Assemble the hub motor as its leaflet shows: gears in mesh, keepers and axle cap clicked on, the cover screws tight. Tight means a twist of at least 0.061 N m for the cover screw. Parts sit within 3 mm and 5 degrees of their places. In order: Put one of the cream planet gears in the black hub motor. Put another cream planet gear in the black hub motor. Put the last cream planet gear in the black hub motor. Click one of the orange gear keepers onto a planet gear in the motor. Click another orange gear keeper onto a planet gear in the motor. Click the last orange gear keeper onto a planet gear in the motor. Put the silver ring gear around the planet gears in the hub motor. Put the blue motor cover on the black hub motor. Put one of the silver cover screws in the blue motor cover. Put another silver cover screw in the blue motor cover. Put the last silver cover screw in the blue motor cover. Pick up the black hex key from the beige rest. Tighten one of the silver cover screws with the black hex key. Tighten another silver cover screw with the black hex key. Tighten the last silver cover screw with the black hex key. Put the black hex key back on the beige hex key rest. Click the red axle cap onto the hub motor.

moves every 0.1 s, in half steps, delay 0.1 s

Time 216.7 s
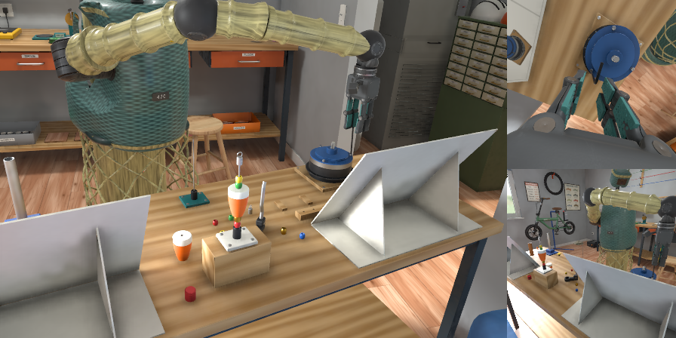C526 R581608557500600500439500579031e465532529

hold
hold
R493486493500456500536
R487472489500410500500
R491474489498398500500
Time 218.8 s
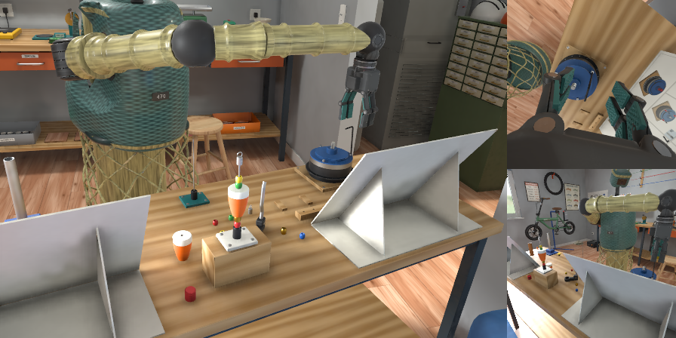C526 R579602555499600500569501428067e465548519

R500500502500400500500
R500502500498400500500
R500500500500400500500
R500498500500400500500
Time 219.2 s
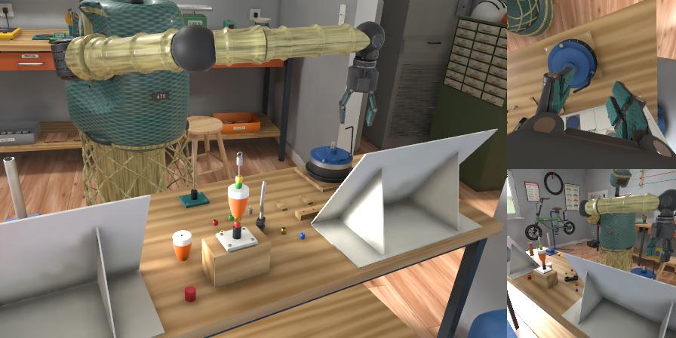C526 R579602555500600500599500487067e465551519

R500500498500400500500
R500500500498400500500
R500500500498400500500
R500500502500400500500
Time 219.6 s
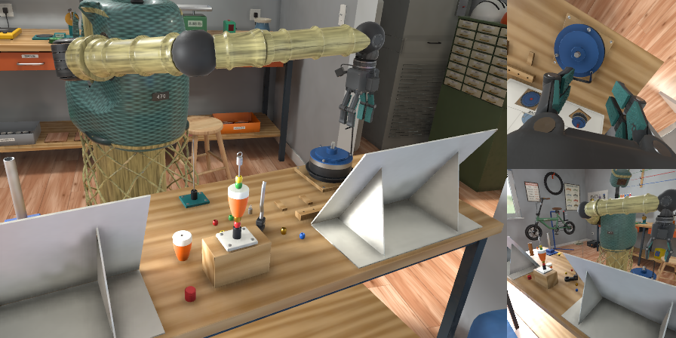C526 R579602555500600500574500567067e465553518

R500508500500400500500
R500516500498402500500
R500520500498430500500
R498522502500472500460
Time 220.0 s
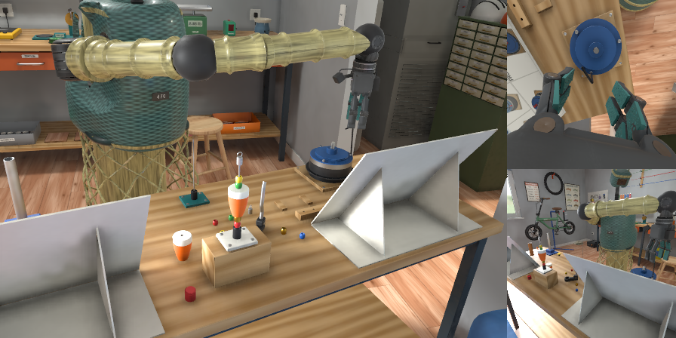C526 R579604555500600500506500600067e466556518

R498516500500494500460
R500506500500500500460
R500500500500502500460
R500498502500500500477
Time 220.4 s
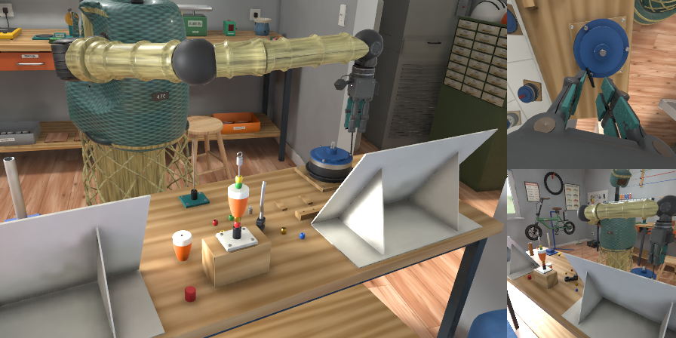C526 R579607555500600500493500600030e466558517

hold
hold
hold
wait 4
R510498501
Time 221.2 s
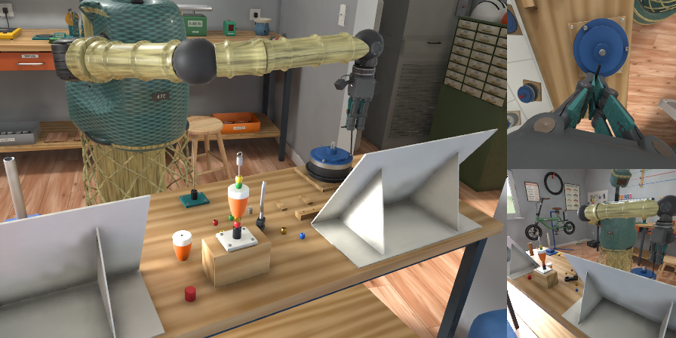C526 R579607555500600500493500600003e466558517

R518498503500504500500
R516500501500524500500
R508500497500550498500
R499500492500576496500
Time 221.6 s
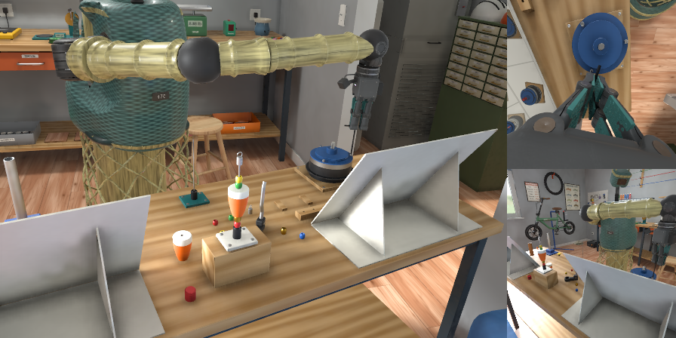C526 R582607555499600500507500600003e468557521

R497500490500592498500
R495500490500598500500e493498493
R495500492500598500500e493500493
R493502493500598500500
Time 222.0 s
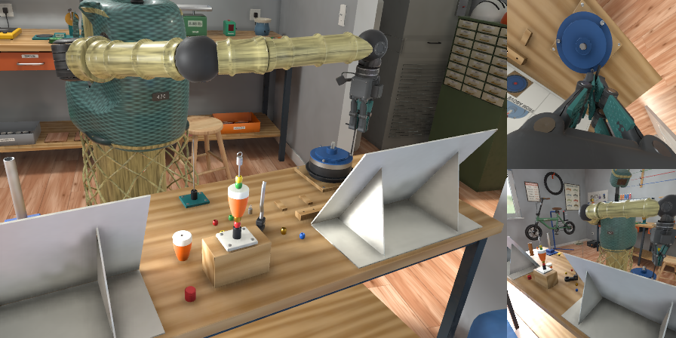C526 R581607554500600500569500572003e467556519

R492502495500598500500
R492502497500598500500
R490502499500598500500
R490502499500598500500
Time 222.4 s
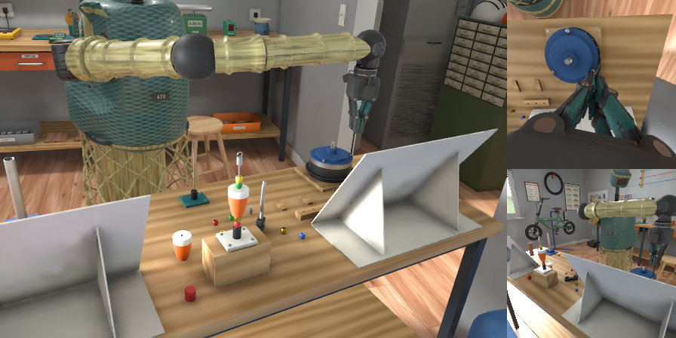C526 R580607553500600500600500505003e465555517

R490502501500598500500
R490502503500598500500
R492502505500598502500
R492500505500598502500
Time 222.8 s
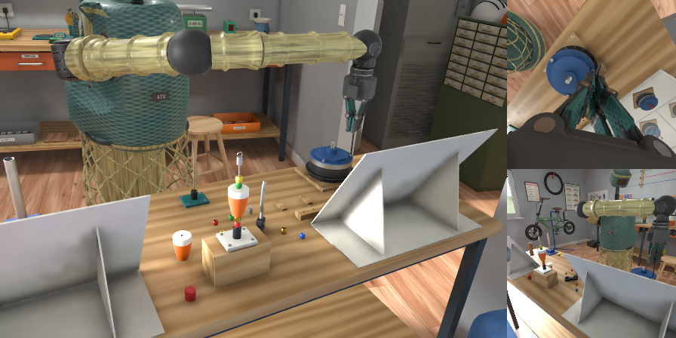C526 R577607553501600501576500435003e463552516

R495500506498598502500
R495500508500598502500
R495500510500598502500
R499500510500598502500
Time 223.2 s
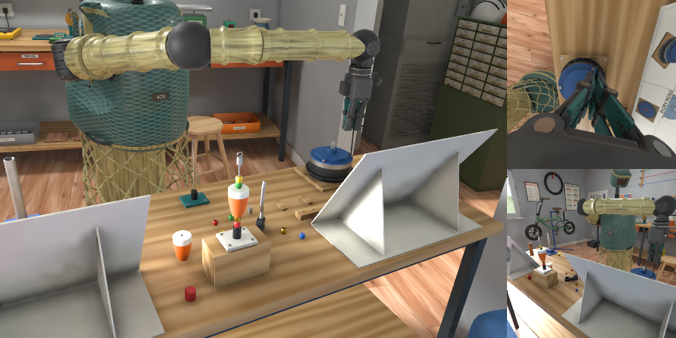C526 R576607555500600500511500401003e463548516

R501500510500600500500
R503500510500602500500
R505500510500602500500
R505500508500602500500
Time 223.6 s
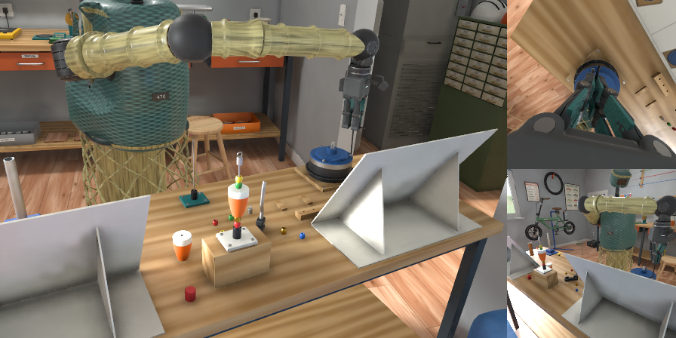C526 R577607557500600500447500415003e463544518

R506500505500604500500
R508500503500604500500
R510500503500602500500
R510500501500602500500
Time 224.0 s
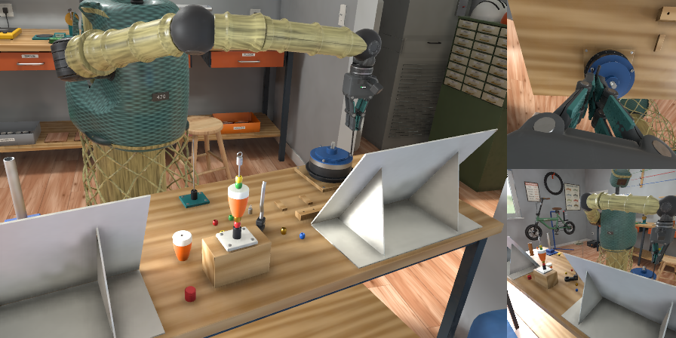C526 R579607558500600500401500488003e464540522

R510500499500602500500
R508502497500602500500
R508502495498602500500
R506502496498586500500
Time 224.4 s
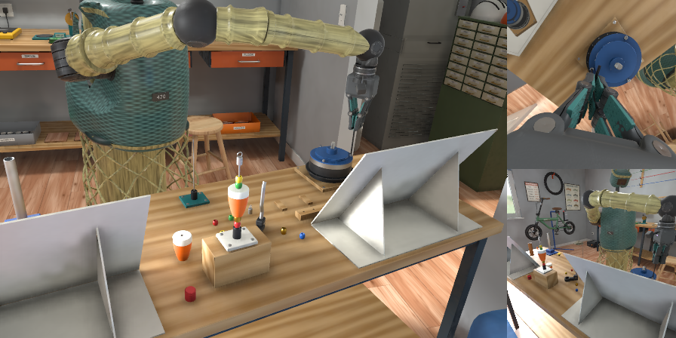C526 R581607558500600501422500562003e465536526

R504500496500546502500
R500500498500514502525
hold
hold
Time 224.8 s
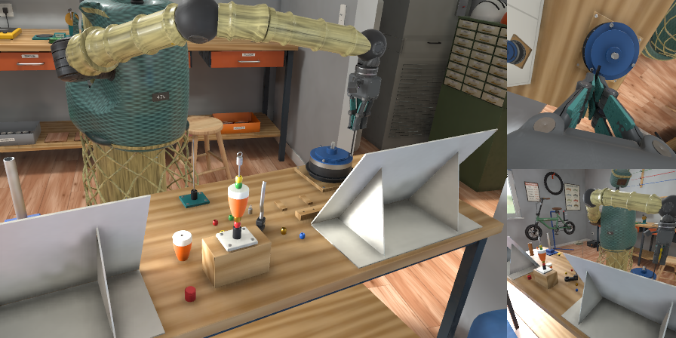C526 R582607557500600500444500583008e466534529

R500500500
hold
hold
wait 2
R491486493500454500536
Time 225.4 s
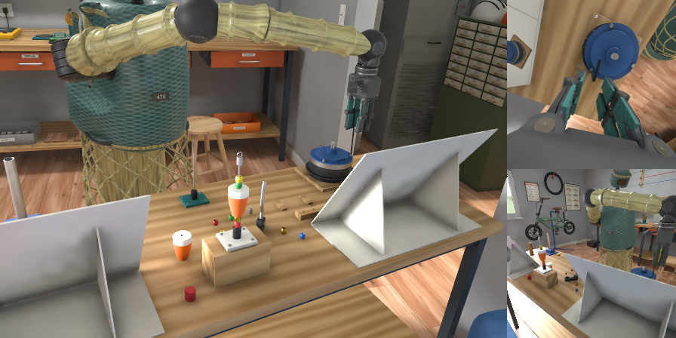C526 R581607557500600500444500583031e466534529

R483474487500410500500
R487474489500398500500
R496482498500398500500
R500492502500400500500
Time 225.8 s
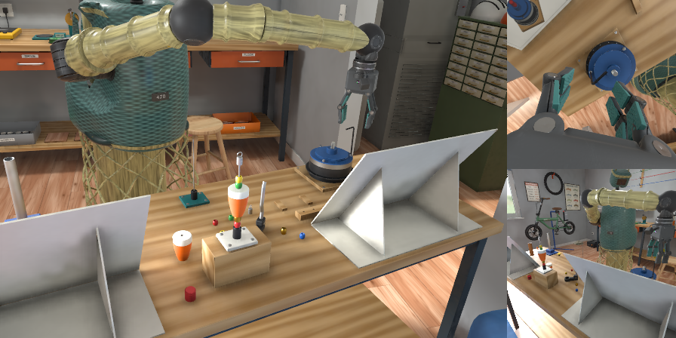C526 R579603555500600500406500533067e464535525

R500498500500400500500
R500500498500400500500
R500500500498400500500
R500500502498400500500
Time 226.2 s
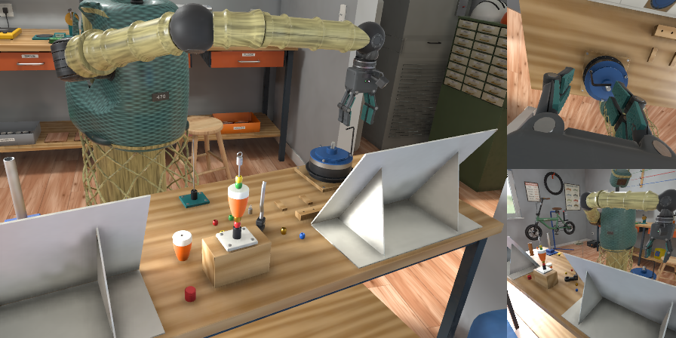C526 R579602555500600500409500458067e464539522

R500500502500400500500
R500500500500400500500
R500500500500400500500
R500500502500400500500
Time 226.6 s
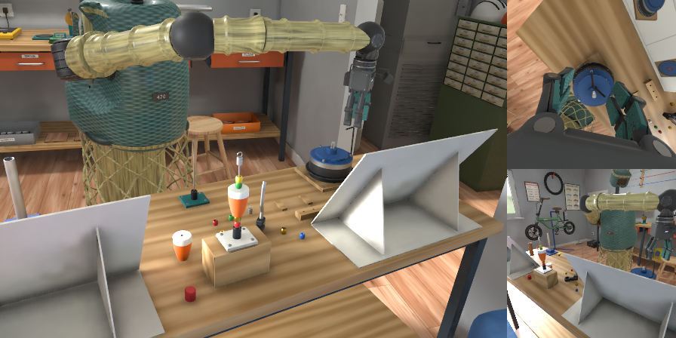C526 R579602555500600500464500407067e464543521

R500500500500400500500
R500500500500400500500
R500500500500400500500
R498500500498400500500
